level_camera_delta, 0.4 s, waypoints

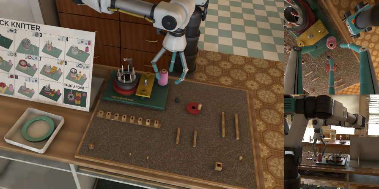R 134 695 768, -2 100 0, 97 2 24, 67, tips 0 -40 199, 35 20 199, -35 20 199. Base. Camera 1583, 3 72 69, 100 -4 0

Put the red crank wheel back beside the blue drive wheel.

R596515394500445499501t500500500i501500500m499500500 B500500500
